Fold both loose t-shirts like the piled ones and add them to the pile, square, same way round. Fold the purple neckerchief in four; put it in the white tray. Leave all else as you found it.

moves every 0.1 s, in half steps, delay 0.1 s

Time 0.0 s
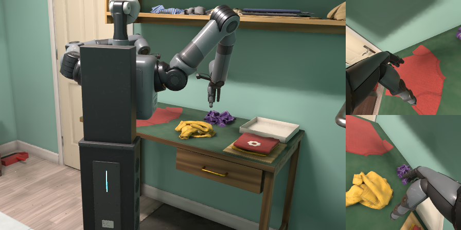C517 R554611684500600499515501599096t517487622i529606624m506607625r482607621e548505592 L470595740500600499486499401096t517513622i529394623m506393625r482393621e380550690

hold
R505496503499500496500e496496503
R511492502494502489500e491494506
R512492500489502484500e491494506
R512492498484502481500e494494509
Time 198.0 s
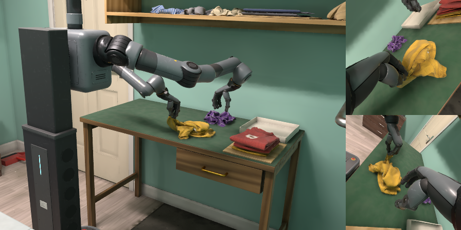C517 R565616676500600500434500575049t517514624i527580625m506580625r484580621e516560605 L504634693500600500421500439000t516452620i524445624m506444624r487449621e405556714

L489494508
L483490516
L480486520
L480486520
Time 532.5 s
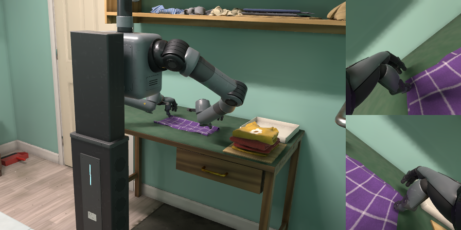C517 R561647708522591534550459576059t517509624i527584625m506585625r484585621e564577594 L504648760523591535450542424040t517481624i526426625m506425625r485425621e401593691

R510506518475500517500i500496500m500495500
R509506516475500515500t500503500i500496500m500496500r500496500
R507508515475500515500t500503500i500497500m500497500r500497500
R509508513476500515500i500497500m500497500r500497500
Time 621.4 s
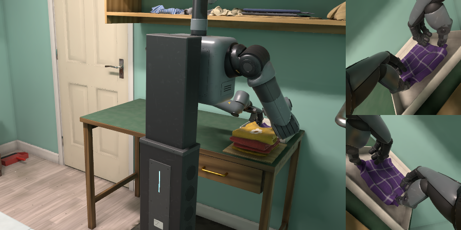C517 R647646684511598517539480590030t517524624i526570625m506570625r485570621e610601567 L619646702512598517423520439031t517477624i526430625m506429624r485429621e506584685

R504482499 L498484502
R504482499 L497482505
R506480499 L497480505
R505480497 L497480505
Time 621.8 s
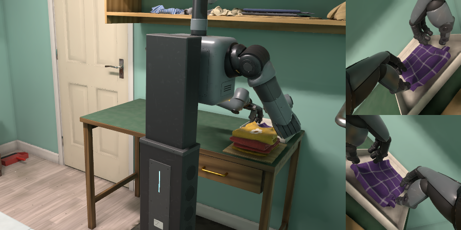C517 R648643683511598517539480590031t517523624i526571625m506571625r485571621e611600567 L619642703512598517423520439032t517477624i526429625m506429624r485429621e505583686

R505480497e511492494 L495480503
R505482497e511492496 L495482503
R502488500e505494497 L498488502
Re502498498
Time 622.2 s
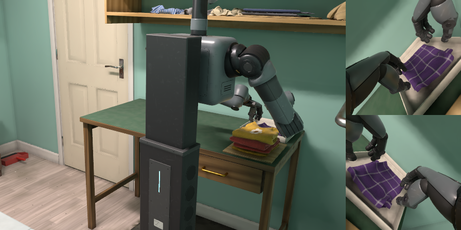C517 R649638683511598517539480590031t517523624i526571625m506571625r485571621e613599566 L618638703512598517423520439032t517477624i526429625m506429624r485429621e504582688

R500500500
hold
R500496500t500498500i500502500m500502500r500502500 L498496500t500502500i500498500m500498500r500498500
R498472498502502500500t500497500i500503500m500503500r500503500 L494472501498500498500t500503500i500497500m500497500r500497500
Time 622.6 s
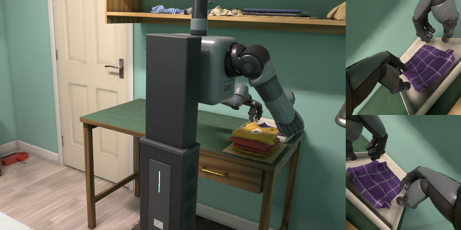C517 R649638683511598517539480590031t517523624i526571625m506571625r485571621e614599566 L618638704511598517423520439032t517478624i526429625m506429625r485428621e504581688

R493446497502502502500t500498500i500502500m500502500r500502500 L488448502497500496500t500502500i500498500m500498500r500498500
R491434498502502502500t500495500i500505500m500505500r500505500 L484434501497502496500t500505500i500496500m500496500r500496500e476474525
R489434498502502502500t500498500i500502500m500502500r500502500 L482434502495502497500t500502500i500498500m500498500r500498500e476472525
R489438498501504504500t500494500i501506500m500506500r499506500 L482438502495500497500t500506500i501494500m500494500r499494500e474476522
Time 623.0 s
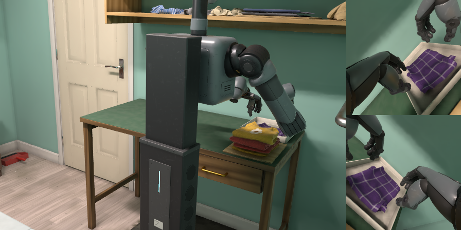C517 R648627683511598518540479589040t517519624i526575625m506575625r485575621e615598565 L616627704514598516423521439040t517481624i526425625m506425625r485425621e500579691

R489444496t500498500i500501500m500501500r500501500 L478446500495500497500t500502500i500498500m500498500r500498500
R486454491500502502500t500493500i501506500m500506500r499506500 L471454498498502498500t500507500i501494500m500494500r499494500
R481464487500504502500t500498500i500501500m500501500r500501500 L462464495t500502500i500498500m500499500r500499500
R475474487t500493500i501506500m500506500r499506500 L456472493500504500500t500507500i501494500m500494500r499494500
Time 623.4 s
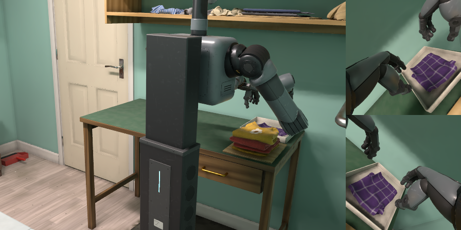C517 R645616681509598519543479588049t516514624i527580625m506580625r484580621e617596565 L610616704516598513423521440050t516487624i527420625m506420625r484419621e494574695

R473478487498504500500t500498500i500502500m500502500r500502500 L451478491t500502500i500498500m500498500r500498500
R473480485498504500500t500494500i501507500m500507500r499507500 L451480489498504502500t500507500i501494500m500493500r499494500
R474480485498504500500t500498500i500502500m500502500r500502500 L451480489498504502500t500502500i500498500m500498500r500498500
R474480485500504500500t500493500i501506500m500507500r499507500 L451482491498504502500t500507500i501493500m500493500r499493500
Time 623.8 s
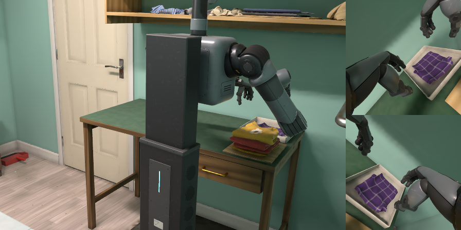C517 R639611678509598518545480587059t516509624i527585625m506585625r484585621e616597564 L600611702516598512421520442061t516492624i527415625m506414625r484415621e484572697

R474480485500504500500t500497500i500502500m500502500r500502500 L451480491t501503500i500497500m500498500r500497500e452476506
R474480485498504500500t500493500i501507500m500507500r499507500 L451480491498504500500t501507500i501493500m500493500r499493500
R474480485498504500500t500497500i500503500m500503500r500503500 L449480492t500503500i500497500m500497500r500497500
R473480485498504500500t501492500i501508500m500508500r499507499 L451480491500504502500t500508500i501493500m500492500r499493500
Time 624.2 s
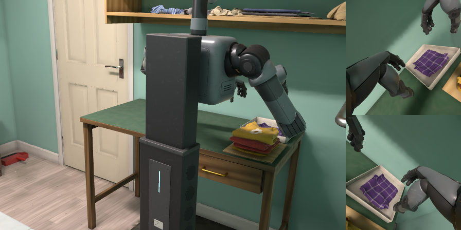C517 R634607675510598517548481586071t516503624i528591625m506591625r483591622e614598563 L589607700516598511420519444073t517498624i528409625m506409625r483408621e474567698

R473478485498504500500t501496500i500503500m500503500r500503499 L451480489500504502500t500503500i500497500m500497500r500497500
R474480483498504502500t500492500i501508500m500508500r499508500 L451480489498504502500t500507500i501493500m500493500r499493500
R474480483498504502500t500496500i500504500m500504500r500504500 L451480491t500504500i500496500m500496500r500496499
R474480485500504500500t500493499i500504500m500508499r499507500 L451478491498504500500t500507499i500496500m500492500r499493499
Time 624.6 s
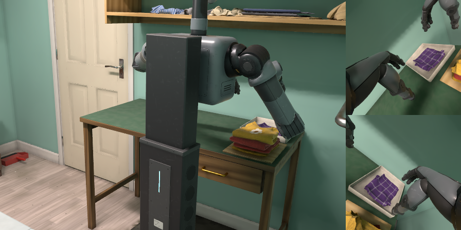C517 R629602671509598516551482584086t517495624i528599625m506598625r483598621e613599562 L579602698515598510418518446087t517505624i528402625m506402625r483402622e463562697

R474480485500504500500t500497499i500503499m500504499r500504500 L451478491t500503499i500497500m500496500r500496500
R474480485498504500500t500494498i501506498m500507499r499507500 L449480492500504502500t500506498i501494498m500493499r499493500
R477480486498504500500 L453482491500504502500m500496500e453474481
R484486491m500503500 L472488493m500497500e471490485
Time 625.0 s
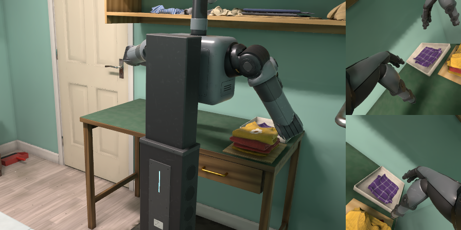C517 R623598668510598515553482583096t517489622i529604624m506605624r482606621e612600563 L568598696515598510417518448096t517511622i529396624m506395624r482394621e452554695

Le491498496
Ri500501500
L502502502
hold
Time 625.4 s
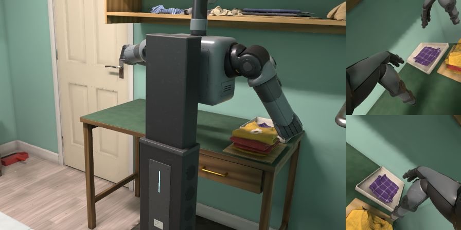C517 R622597667510598515554482582096t517487622i529606623m506607624r482607621e612600563 L566597696515598509416518448096t517513622i529394623m506393625r482393621e448553693

hold
hold
hold
R500500500
hold
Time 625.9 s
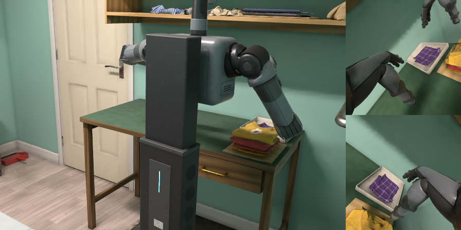C517 R622597667510598515554482582096t517487622i529606623m506607624r482607621e612600563 L566597696515598509416518448096t516513622i529394623m506393625r482393621e448553693

hold
hold
hold
hold
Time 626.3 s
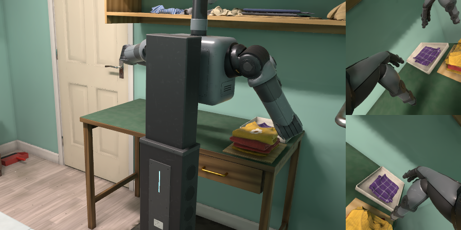C517 R622597667510598515554482582096t517487622i529606623m506607624r482607621e612600563 L566597696515598509416518448096t516513622i529394623m506393625r482393621e448553693

hold
hold
hold
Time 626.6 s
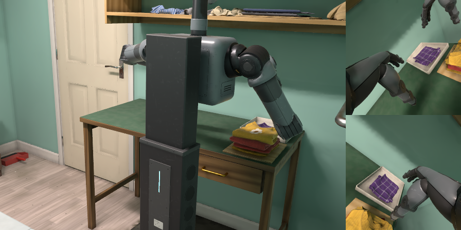C517 R622597667510598515554482582096t517487622i529606623m506607624r482607621e612600563 L566597696515598509416518448096t516513622i529394623m506393625r482393621e448553693

hold
hold
hold
hold
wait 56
done
